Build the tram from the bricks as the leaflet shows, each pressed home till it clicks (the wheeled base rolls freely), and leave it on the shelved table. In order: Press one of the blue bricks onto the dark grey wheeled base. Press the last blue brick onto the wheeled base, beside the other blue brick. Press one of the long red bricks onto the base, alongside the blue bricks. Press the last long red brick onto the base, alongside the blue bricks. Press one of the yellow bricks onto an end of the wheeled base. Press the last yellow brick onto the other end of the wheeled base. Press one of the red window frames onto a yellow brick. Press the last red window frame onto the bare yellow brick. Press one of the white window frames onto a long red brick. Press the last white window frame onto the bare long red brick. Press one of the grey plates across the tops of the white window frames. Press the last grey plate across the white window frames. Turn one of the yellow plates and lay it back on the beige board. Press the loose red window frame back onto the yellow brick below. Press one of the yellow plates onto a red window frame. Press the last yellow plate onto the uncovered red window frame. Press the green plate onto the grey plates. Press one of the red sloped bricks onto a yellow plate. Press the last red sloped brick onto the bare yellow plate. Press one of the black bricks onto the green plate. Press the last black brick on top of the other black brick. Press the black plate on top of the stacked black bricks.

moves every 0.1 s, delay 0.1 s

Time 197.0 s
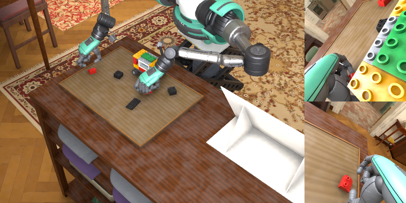C545 R428781586500600500412500452024t516520607i516574608m506543574r490540566l479539560e447723684 L493788551500600500595500531017t517476607i517431607m506457574r490460566l479461560e598733531

Li500501499
Lt500498499i501502499m500500498r500500498l500500498
Lt500494498i500504498m500500497r500500497l501500497
Lm500500497r500500497
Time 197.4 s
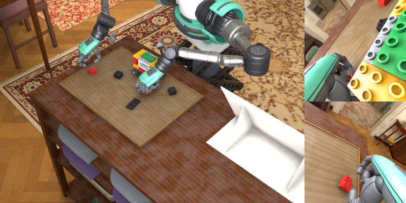C545 R428781586500600500412500452024t516520607i516574608m506543574r490540566l479539560e447723684 L493788551500600500595500531017t517477606i517432607m506457574r490460566l478461559e598733531

Lt501494498i501507498m500500497r500500497l501499497
L500499501m500500497r500500497
L500495501m500500497r500500497l500500498
L500489500m500500497r500500497l500500498
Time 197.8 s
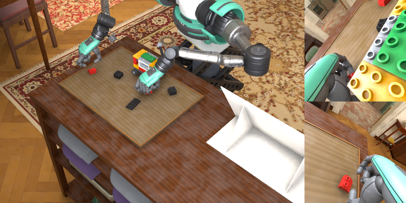C545 R428781586500600500412500452024t516520607i516574608m506543574r490540566l479539560e447723684 L493788551500600500595500532016t518475606i517432608m506456570r490460562l479460556e598733531

L500484500t500495498m500500497l500500498
L500479501500502500500m500500497r500499497l500499498
L501476502500504500500e503492501
L501476503500510501500m500499498l500499498e505493501
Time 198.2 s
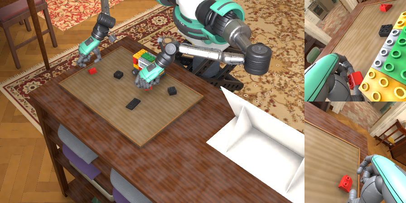C545 R428781586500600500412500452024t516520607i516574608m506543574r490540566l479539560e447723684 L493781551500600500595500530015t518475606i517432608m506456566r490460559l479460553e598732531

L502477504500515501500m500499498r500499499e506496502
L502479505500518500500e504497503
L502479505500519500500
L502479505500519500500t499495498r499499499l500499499
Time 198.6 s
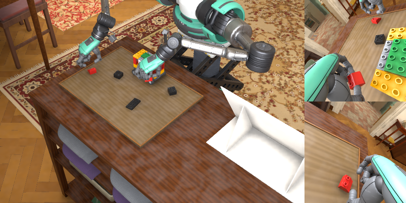C545 R429781586500600500412500452024t516520607i516574608m506543574r490540566l479539560e447723684 L494770553500600500599501511016t518475606i517432608m506455563r490459557l478459551e600730532

L503480506500519500500
L503485506500519500500
L503490505500519500500
L503494505500519499500
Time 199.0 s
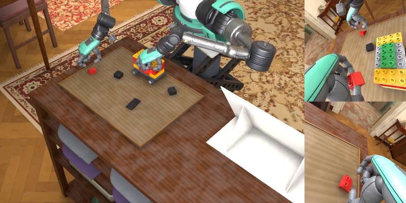C545 R428781586500600500412500452024t516520607i516574608m506543574r490540566l479539560e447723684 L495761555499600500598501482016t517475606i517432608m506455563r490458556l478458551e600729532

L502496505500520500500
L502497506500520500500
L503497506500519500500
Re500498500 L503498506500519500500e492494499
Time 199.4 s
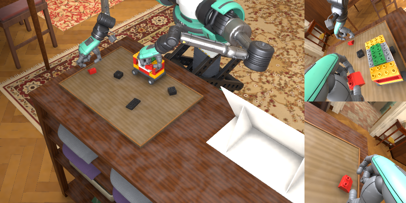C545 R428781586500600500412500452024t516520607i516574608m506543574r490540566l479539560e447723684 L496759557500600500589500454016t517475606i517432608m506455563r490458556l478458551e598729532

L503499506500519500500
L502499505500519500500
R501499500 L502499505500519500500
R505494500499499499500 L503500506500519500500
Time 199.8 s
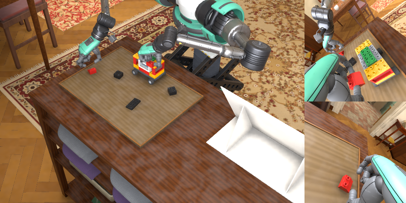C545 R428781586500600500412500452024t516520607i516574608m506543574r490540566l479539560e447723684 L497758560499600500572500430016t517475606i517432608m506455563r490458556l478458551e594727531

R511487498498498498500 L503500506500519500500
R525482497495496495500 L503500506500519499500
R539479495491493493500 L502501506500519499500
R547478494489491492500 L502501506500519500500e486495499
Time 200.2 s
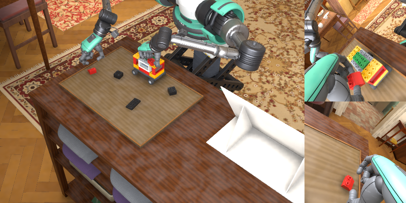C545 R434776585504600496414501449024t516520607i516574608m506543574r490540566l479539560e447722685 L498757562500600500549500413016t517475606i517432608m506455563r490458556l478458551e589727530

R549479494489491491500 L503500506500519500500e486494499
R550481494489491491500 L503500505499519500500e485495499
R549484494488491492500 L503501505500519500500e485497499
R549484493487491492500 L502501505500519500500e485496500
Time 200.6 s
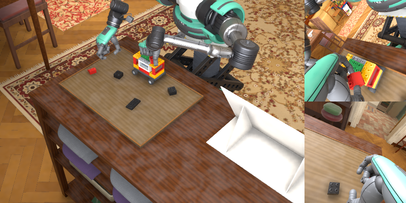C545 R456766582517597481421501438024t516520607i516574608m506543574r490540566l479539560e447721690 L500757565500600500521500402016t517475606i517432608m506455563r490458556l478458551e582725530

R549485493487491492500 L503501506500519500500
R547488494488491493500 L503500506500519499500
R542493495489492494500 L503501506499519499500
R528499496492495496500 L502501506499519500500
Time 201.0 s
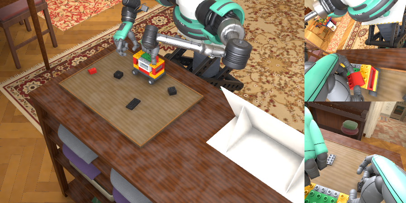C545 R477758578530589466430496429024t516520607i516574608m506543574r490540566l479539560e446723691 L501757567500600500492500400016t517475606i517432608m506455563r490458556l478458551e576724530

R513503498496498498500 L502501506500519500500
R504504499 L503501506500519500500e484494503
Re501496500 L503501506500519500500
L503501506500519500500
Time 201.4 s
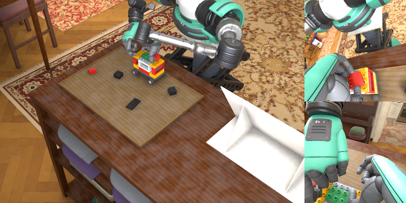C545 R485758576535585461433493426024t516520607i516574608m506543574r490540566l479539560e446725690 L502757569500600500464500407016t517475606i517432608m506455563r490458556l478458551e569723531

L503502506500519500500
R500502501 L502502505500517500500
L502502505500515499500
L501505503500510499500
